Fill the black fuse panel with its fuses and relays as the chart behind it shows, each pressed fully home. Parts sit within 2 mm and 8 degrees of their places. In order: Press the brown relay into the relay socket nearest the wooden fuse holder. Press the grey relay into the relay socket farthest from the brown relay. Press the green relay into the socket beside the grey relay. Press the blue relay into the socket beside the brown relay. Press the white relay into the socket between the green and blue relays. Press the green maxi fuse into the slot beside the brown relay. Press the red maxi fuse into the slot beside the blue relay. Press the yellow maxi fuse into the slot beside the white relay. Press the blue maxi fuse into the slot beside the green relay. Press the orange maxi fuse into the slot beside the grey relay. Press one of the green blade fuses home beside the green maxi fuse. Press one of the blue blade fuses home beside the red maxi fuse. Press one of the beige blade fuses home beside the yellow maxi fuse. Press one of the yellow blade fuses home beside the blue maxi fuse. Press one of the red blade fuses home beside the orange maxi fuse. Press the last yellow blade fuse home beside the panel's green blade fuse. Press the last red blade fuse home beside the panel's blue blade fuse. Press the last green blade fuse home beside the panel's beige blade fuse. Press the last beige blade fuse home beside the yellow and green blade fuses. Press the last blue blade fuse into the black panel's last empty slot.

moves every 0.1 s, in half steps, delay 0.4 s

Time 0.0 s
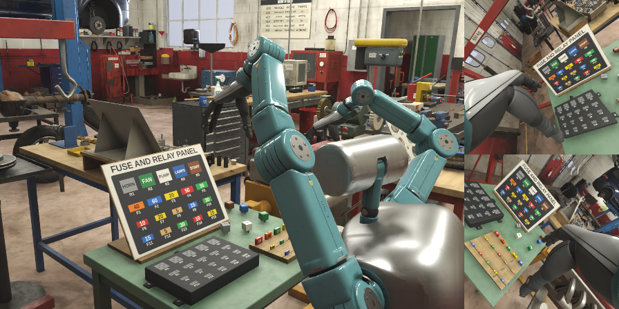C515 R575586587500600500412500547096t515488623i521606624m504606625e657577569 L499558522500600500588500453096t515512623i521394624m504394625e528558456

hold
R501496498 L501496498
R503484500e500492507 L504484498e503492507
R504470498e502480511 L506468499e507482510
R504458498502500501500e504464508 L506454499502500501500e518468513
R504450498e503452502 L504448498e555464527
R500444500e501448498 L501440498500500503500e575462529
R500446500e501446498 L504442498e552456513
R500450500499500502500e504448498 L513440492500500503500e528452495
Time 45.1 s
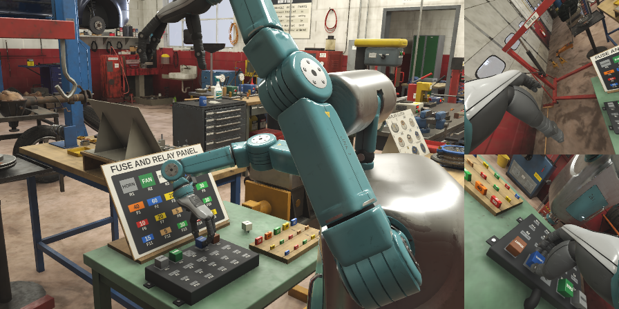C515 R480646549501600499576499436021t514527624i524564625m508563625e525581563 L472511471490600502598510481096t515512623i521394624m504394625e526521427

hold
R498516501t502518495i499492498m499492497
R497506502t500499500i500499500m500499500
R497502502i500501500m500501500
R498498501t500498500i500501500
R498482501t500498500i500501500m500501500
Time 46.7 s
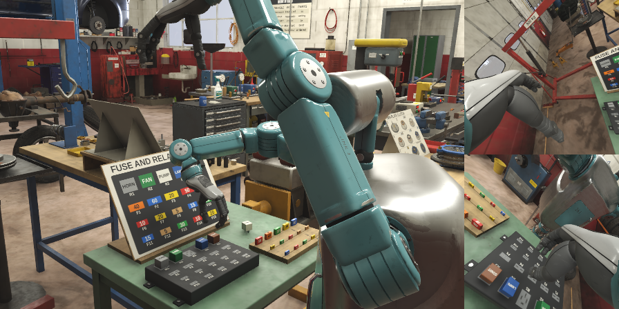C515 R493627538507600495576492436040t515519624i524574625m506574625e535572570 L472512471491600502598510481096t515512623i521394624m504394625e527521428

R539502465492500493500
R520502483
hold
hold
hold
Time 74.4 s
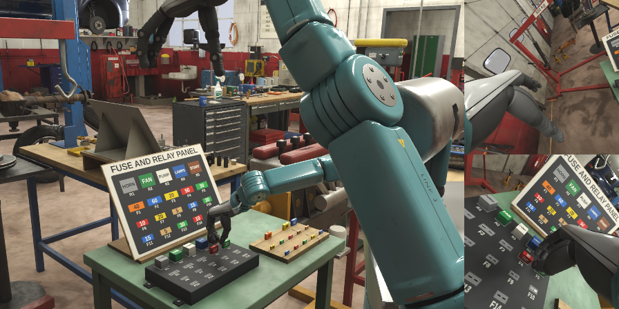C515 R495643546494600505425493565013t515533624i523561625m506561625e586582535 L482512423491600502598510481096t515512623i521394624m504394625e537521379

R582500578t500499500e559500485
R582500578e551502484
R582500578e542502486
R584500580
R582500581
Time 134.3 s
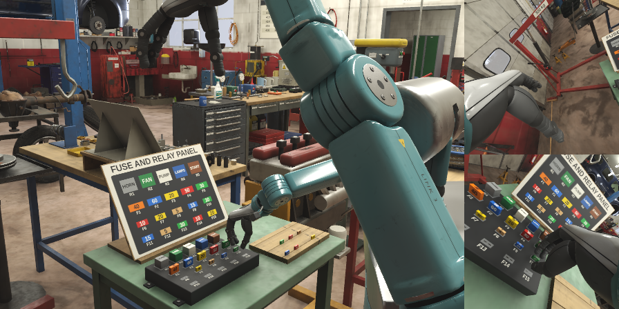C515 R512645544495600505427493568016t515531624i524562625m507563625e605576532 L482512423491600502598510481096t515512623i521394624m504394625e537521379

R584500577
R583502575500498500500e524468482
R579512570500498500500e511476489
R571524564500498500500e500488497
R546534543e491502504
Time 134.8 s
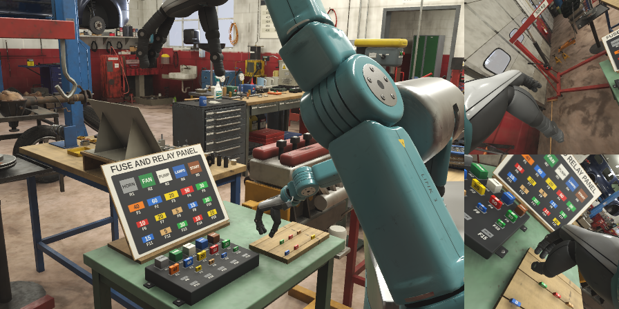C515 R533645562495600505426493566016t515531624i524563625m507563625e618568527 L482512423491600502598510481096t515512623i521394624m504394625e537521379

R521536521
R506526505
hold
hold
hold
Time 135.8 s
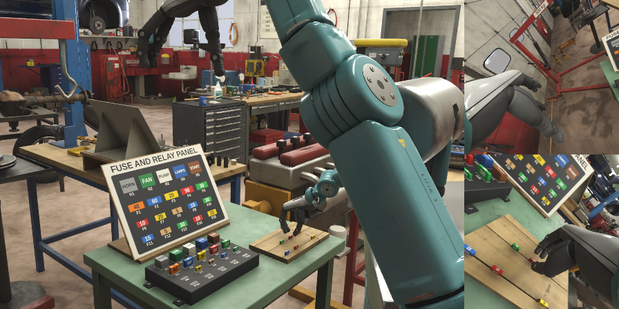C515 R552652580495600504425493565016t515531624i524563625m507563625e619564526 L482512423491600502598510481096t515512623i521394624m504394625e537521379

Rt500503500i500496500m500495500
Rt500503500i500496500m500495500
Rt500504500i500496500m500495500
Rt500499500i500496500m500499500
R500498500t500501500i499500500m499499499
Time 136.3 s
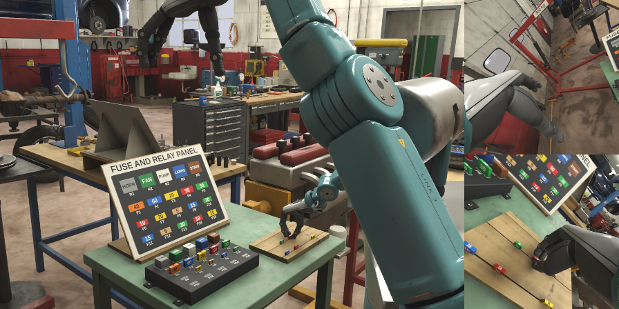C515 R552655580495600504425493566008t515535624i524559625m507558625e618566527 L482512423491600502598510481096t515512623i521394624m504394625e537521379

R500484500t501506498i499498499m499497498
R496464498t501512496i499497498m499494497
R481444482t502514495i499495498m500494497
R462438464t501513496
R443452445m499494497
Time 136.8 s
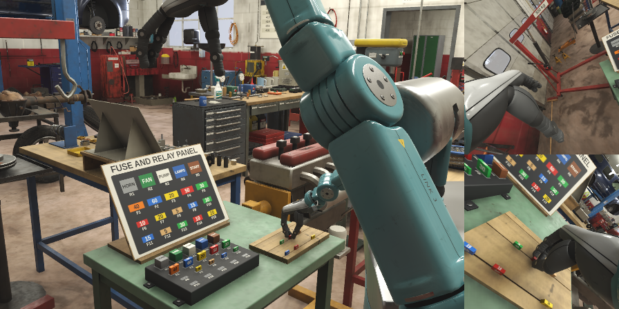C515 R552655580495600505425493566003t515536625i524554626m507554626e618566526 L482512423491600502598510481096t515512623i521394624m504394625e537521379

R429474434i499494498
R420490428
R418496426
R420500425
R421500427
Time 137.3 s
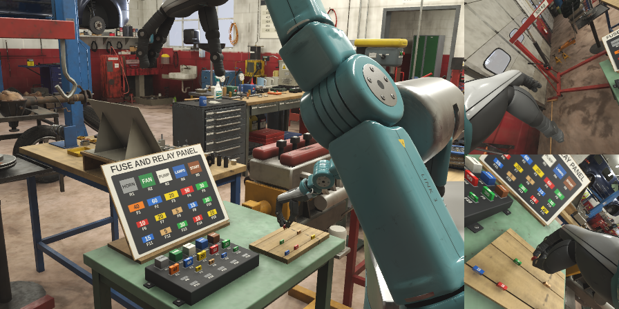C515 R543642571495600505425493566001t515538624i524555625m506553625e621563525 L482512423491600502598510481096t515512623i521394624m504394625e537521379

R421500427
R420500425
R420502425
R420502425
R421502427
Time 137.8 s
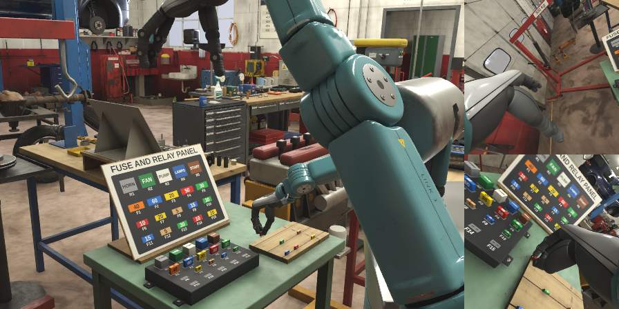C515 R524641554495600505425493566001t515538624i524554625m506553625e613570529 L482512423491600502598510481096t515512623i521394624m504394625e537521379

R421500427
R421500427
R420500425e401544490
R420500425
R421502427
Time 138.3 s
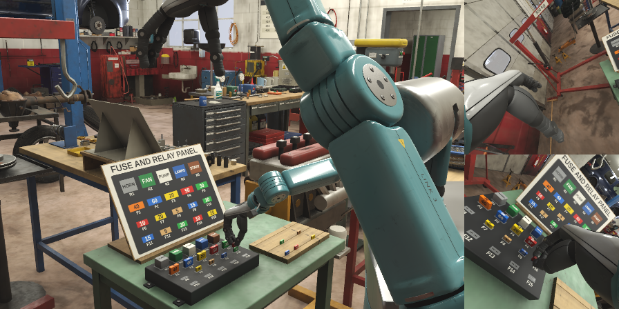C515 R501641533495600504425493566001t515538624i524554625m506553625e590585534 L482512423490600502598510481096t515512623i521394624m504394625e537521379

R426508430
R433516435
R454524457
R477528480
R492520493
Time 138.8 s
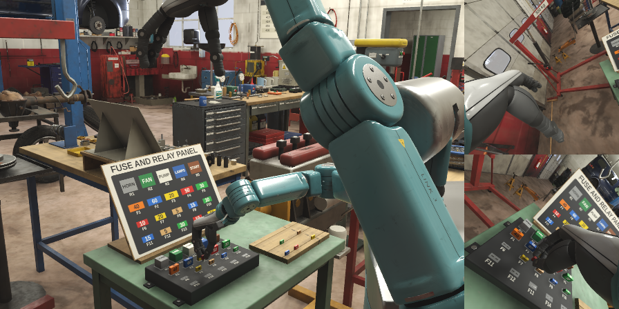C515 R480642513495600504425493566001t515538624i524554625m506553625e564596529 L482512423491600502598510481096t515512623i521394624m504394625e537521379

R499508498t500512496
hold
hold
R500502500500494500500
R499504498500492500500
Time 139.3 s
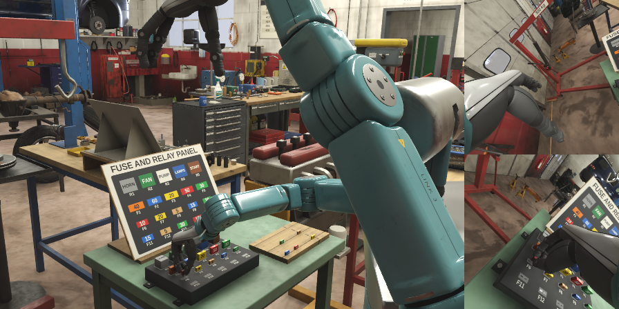C515 R472647505495600505425493566001t515538624i524554625m506553625e556600525 L482512423491600502598510481096t515512623i521394624m504394625e537521379

R500510500500494500500
R500514500
hold
hold
hold
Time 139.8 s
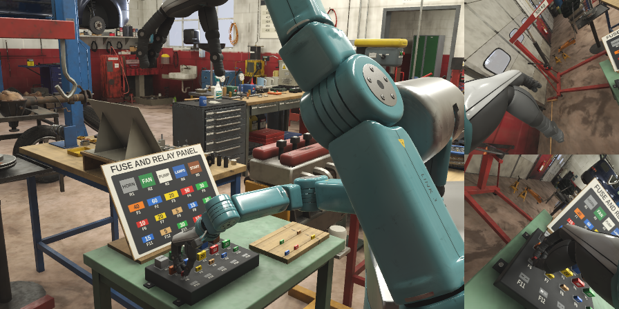C515 R472647505495600504423493563000t514538624i524554625m506553625e557600525 L482512423491600502598510481096t515512623i521394624m504394625e537521379

R503514500t501517493i498492497m500492496
R503520500t501519492i497491496m500491496
R503524500
R503528500
R503526500
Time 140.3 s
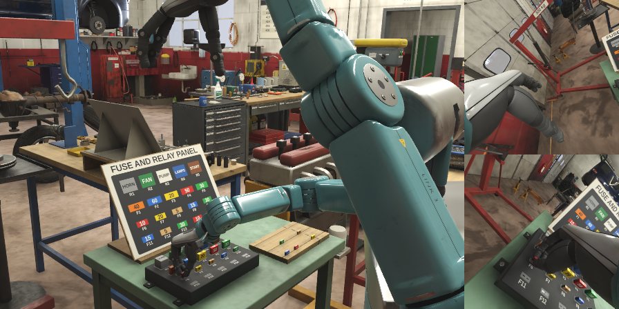C515 R471648505494600505422493563000t514538624i524554625m506553625e557600525 L482511423491600502598510481096t515512623i521394624m504394625e537521379

hold
Rt503519493m498490495
hold
R501518502t502514495i499494498m499492497
R501510502t501505499i500498500m501497499
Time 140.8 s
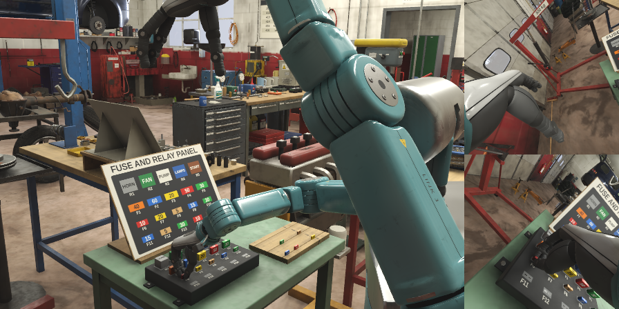C515 R472650505494600505423492563000t514539624i523554625m507553625e557601525 L482511423491600502598510481096t515512623i521394624m504394625e537521379

R500502503t500499500i500501500m501500500
R500500503t500499500i500501500m501501500e498492501
R501496502t500499500i500502500m501502500
R505484504t500499500i500503500m501503500
R513472510t500497499i500504499m500504499
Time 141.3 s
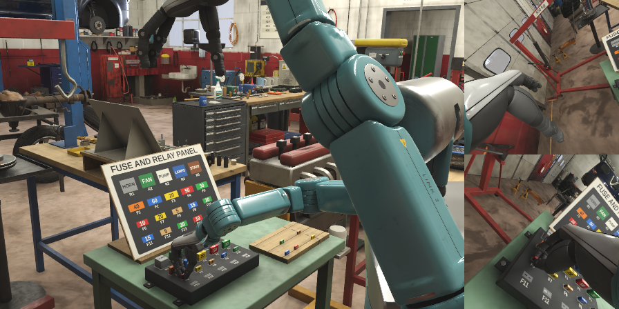C515 R471650505494600504422493563001t514538624i523554625m506554625e557601525 L482512423491600502598510481096t515512623i521394624m504394625e537521379

R537476529i500503500m500504500
R563486550t500498500m500504500
R580496562t501497501i501504501m500505500
R584498564t501497501
R587500564500502500500
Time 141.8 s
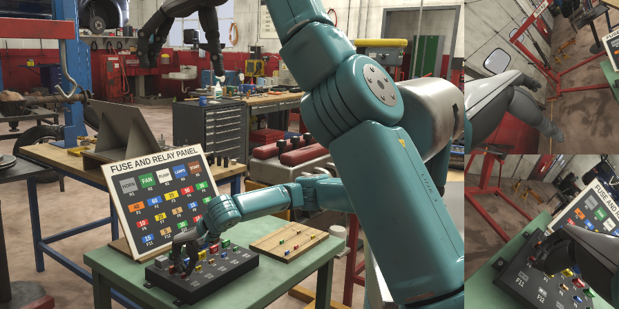C515 R473646507494600504422493563008t514535624i523558624m507558625e561598528 L482512423491600502598510481096t515512623i521394624m504394625e537521379

R587500564
R585500566
R585500566
R587500564
R587500564499502498500
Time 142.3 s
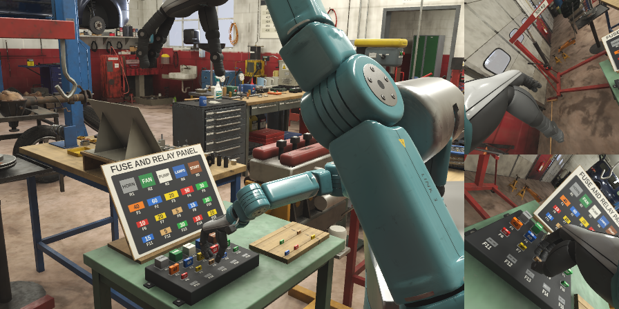C515 R495645523494600505423492563017t515531624i524563625m507563625e587587534 L482512423491600502598510481096t515512623i521394624m504394625e537521379

R585500566e577450476
R585502566
R585500566
R587500567
R585500566500502500500
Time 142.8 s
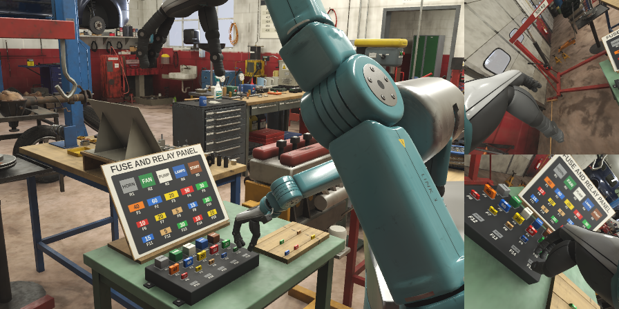C515 R518645540495600505423493564017t515531624i524563625m507563625e609572531 L482512423491600502598510481096t515512623i521394624m504394625e537521379

R587500564
R587500564
R585502566
R585502566
R584502564500502500500
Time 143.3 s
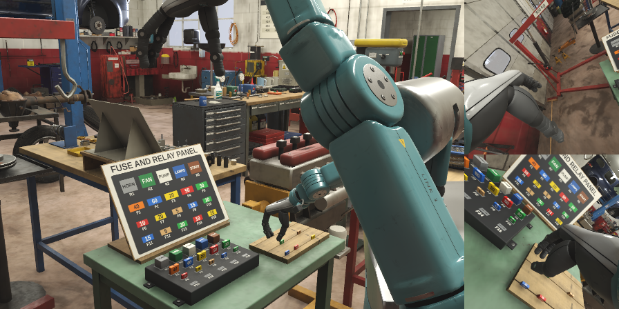C515 R538645556495600504424493564017t515531624i524563625m507563625e621562524 L482512423491600502598510481096t515512623i521394624m504394625e537521379

R577512562
R567526552e453496518
R543536533
R519536515
R504522505
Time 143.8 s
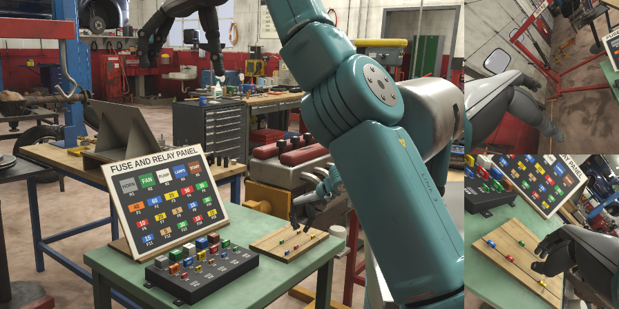C515 R561645573494600505424493565017t515531624i524563625m507563625e618548520 L482512423491600502598510481096t515512623i521394624m504394625e537521379

R500508500
hold
hold
R500506500
R501512502t500503500i500497500m499498500
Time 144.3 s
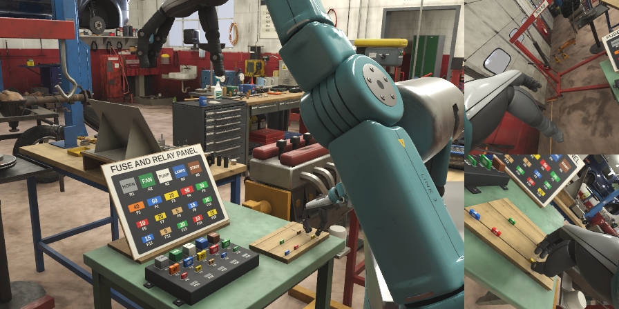C515 R571652581494600504425493565017t515531624i524563625m507563625e612551524 L482512423491600502598510481096t515512623i521394624m504394625e537521379

R501514502t500505500i500495500m499496500
R500512500502502499500t500505500i500495500m500496500
Rt500505500i500494500m500496500
R500504500500500500500t500504500i500494500m500496500
Rt500504500i500494500m500495500
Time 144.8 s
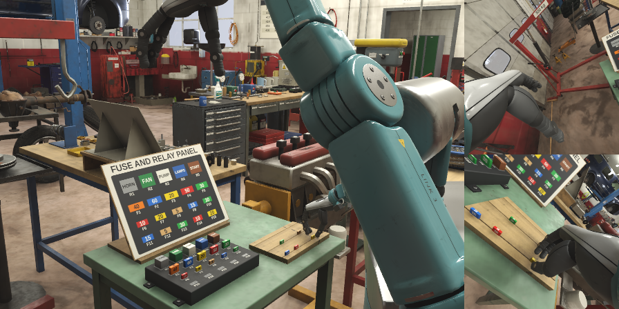C515 R571654580494600504424493565014t515532624i524561626m506562625e613553524 L482512423491600502598510481096t515512623i521394624m504394625e537521379

R500500500t500501500m500495500
Rt500500499i499499499m500495500
R500498500t500505498i499496498m500499499
R499482498t501511496i499494498m500499498
R494462495t501516495i498492498m499497498
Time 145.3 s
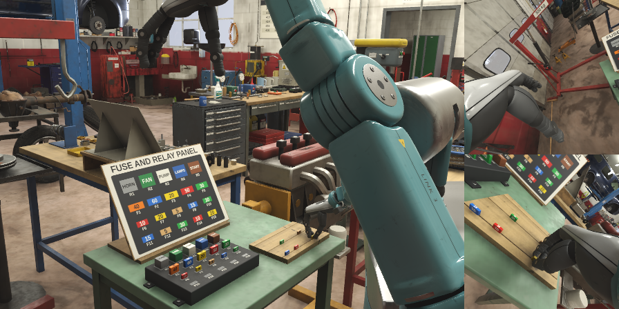C515 R571655581495600505425493566002t515537625i524554626m506556625e614554525 L482512423491600502598510481096t515512623i521394624m504394625e537521379

R470448478m499495497
R443450458i498493497
R423466443t502513496m500493497
R413486436m500494497
R409496434e534560509
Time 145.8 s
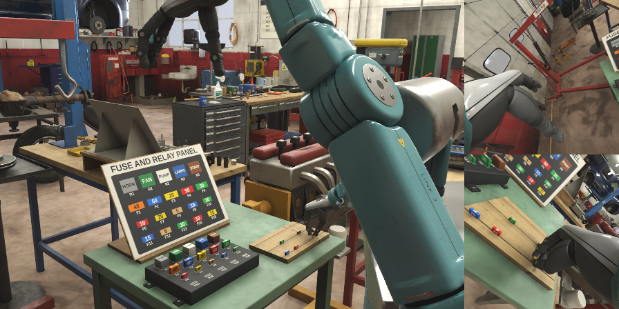C515 R570650580495600505425493566000t515539624i524553626m506556625e613548522 L482512423491600502598510481096t515512623i521394624m504394625e537521379

R407498435e502550519
R406500433e484548525
R406500433e470550530
R409500434
R409500434
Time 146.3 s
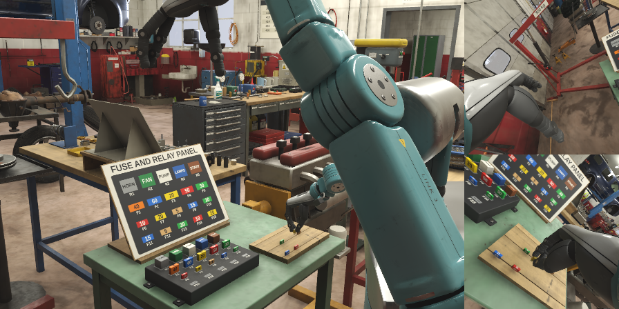C515 R551644566495600505425493566000t515539624i524552626m506556625e623555521 L482511423491600502598510481096t515512623i521394624m504394625e537521379

R410502435
R417506440
R440514455
R465518474
R486514491
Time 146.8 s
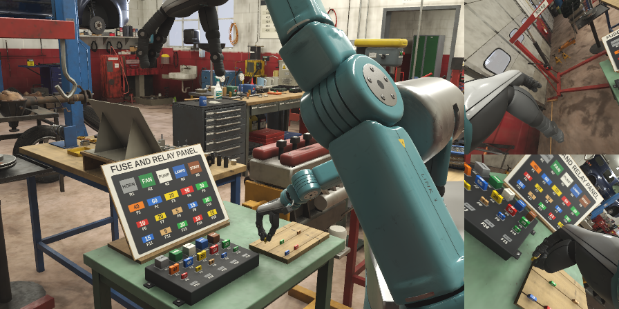C515 R524644547495600505425493566000t515539624i524552626m506556625e611570530 L482512423491600502598510481096t515512623i521394624m504394625e537521379

hold
hold
R502500499
R502500499500502500500
R499500498500512500500t503513496m499493497
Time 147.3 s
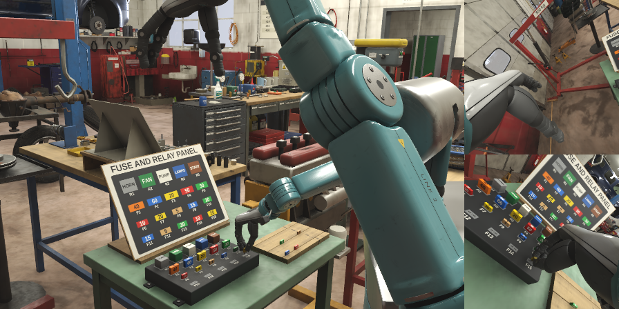C515 R513647539495600505425493566000t515539624i524552626m506556625e602577533 L482512423491600502598510481096t515512623i521394624m504394625e537521379

R497500500500520500500
R499502498500516500500
R499504498
R499510498
R500512500t503511496m500495497
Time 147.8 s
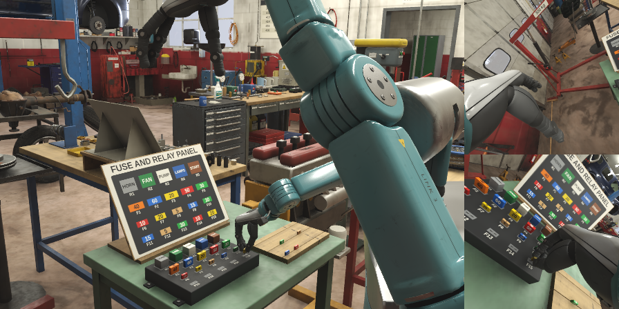C515 R513647538495600505430493571000t515539624i524553626m506555625e601578533 L482512423491600502598510481096t515512623i521394624m504394625e537521379

R500512500t503512495m500495497
Rt503513495m500494497
hold
R503508500t502513496
Rt503516495i497491497
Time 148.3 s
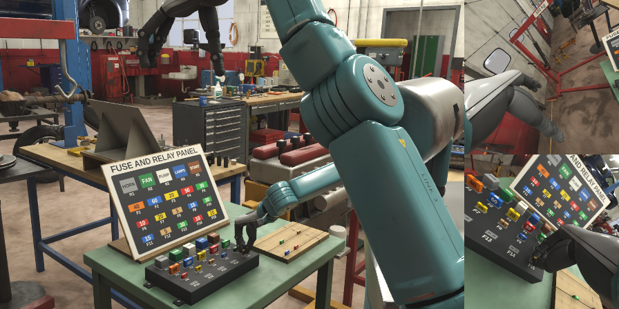C515 R512648538495600506432492573000t515538624i524553626m506555625e600579534 L482511423491600502598510481096t515512623i521394624m504394625e537521379

R503514500t503520493i497489496m500491496
R503518500t503521492
R503524500
R502528499
Rt502520492
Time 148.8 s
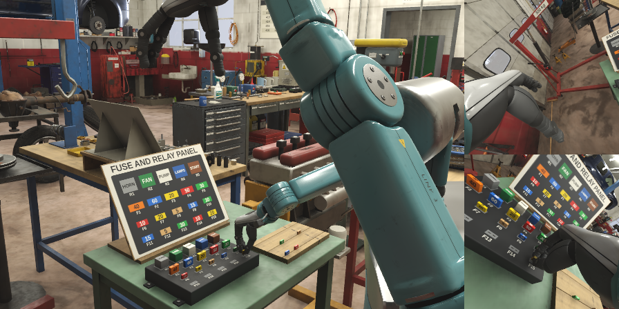C515 R512648538495600506432492573000t515539624i524553626m506555625e600579533 L482512423491600502598510481096t515512623i521394624m504394625e537521379

hold
hold
R504514499
R504504499
R503504500
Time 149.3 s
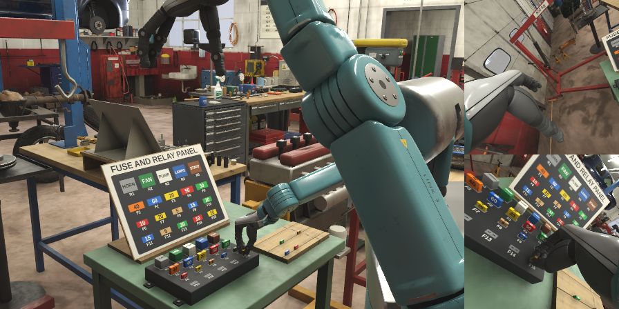C515 R512649538494600506432491573000t515539624i525552626m507555625e600579534 L482511423490600502598510481096t515512623i521394624m504394625e537521379

hold
hold
R503508500
hold
hold
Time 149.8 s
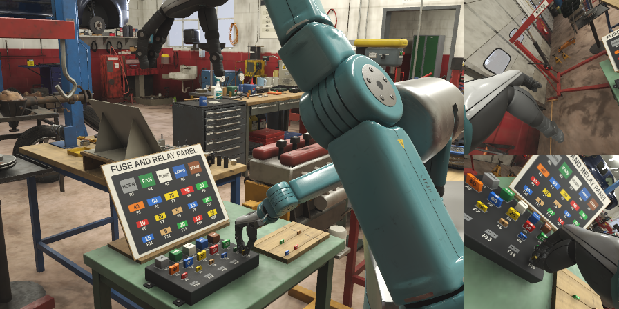C515 R513648538495600506432493573000t515539624i525553626m507555625e600579533 L482512423491600502598510481096t515512623i521394624m504394625e537521379

R503512500
R503518500
R504522499
R503524498
hold
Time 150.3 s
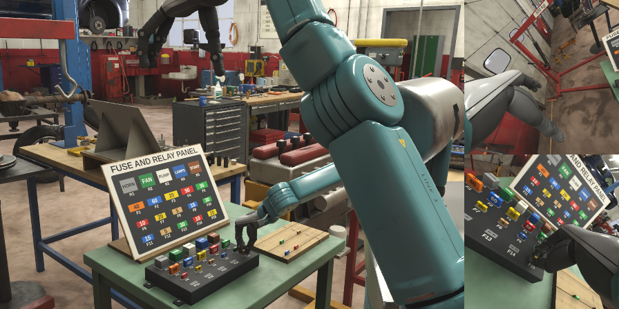C515 R513648538495600506432492573000t515540624i525553626m507555625e600579533 L482511423491600502598510481096t515512623i521394624m504394625e537521379

R502518499
hold
hold
R501510502t502515495i497491497m499493497
R500502503t501505498i499497499m499498499
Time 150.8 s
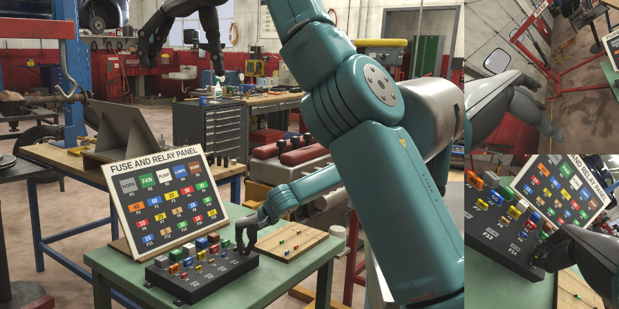C515 R513650538495600506432492573000t515540624i525553626m507555625e600579534 L482511423491600502598510481096t515512623i521394624m504394625e537521379

R500498503t500499500i500501500m500501500
R501494502t500499500m500501500
R505482504t500499500i500502500m500502500
R516472508t500499500i500502500m500502500
R545476523500496500500t500495500i500507500m500505500
R574488541500494500500t500498500i499504499m500501500
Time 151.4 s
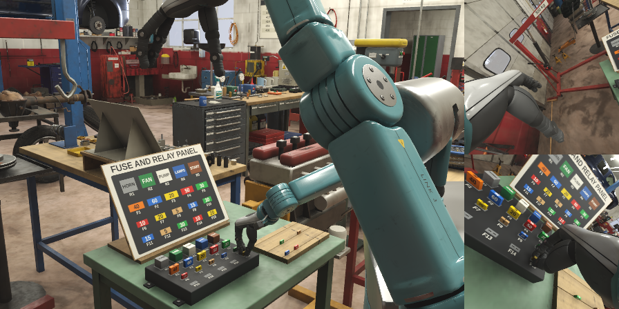C515 R513649538496600505432493573003t515537624i525554626m507556625e600579533 L482512423491600502598510481096t515512623i521394624m504394625e537521379

R593496552500492500500t500495500i499507499m499504500e580442466
R599498553500492500500i499504499
R600500555498492501500i500503500
R599504553499492498500
R592514551500492500500
